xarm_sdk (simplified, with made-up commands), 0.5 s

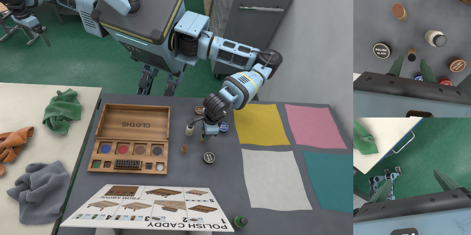R 323 -468 204, 0 0 -100, 0 -100 0, 110. L 350 474 76, 1 0 -100, -87 -50 -1, 44. Base. Camera 752 496 770, -50 -21 -84, -45 89 4
right.set_servo_cartesian([322.9, -468.3, 203.6, 180.0, 0.0, 0.0])
right.set_gripper_position(850)
left.set_servo_cartesian([349.7, 473.7, 76.1, -179.4, 0.0, -59.9])
left.set_gripper_position(342)
base.move(0.0, 0.0, 0.0)

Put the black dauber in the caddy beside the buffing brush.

right.set_servo_cartesian([323.1, -468.2, 203.6, 180.0, 0.0, 0.0])
left.set_servo_cartesian([350.3, 474.2, 60.4, -179.4, 0.0, -59.9])
left.set_gripper_position(319)
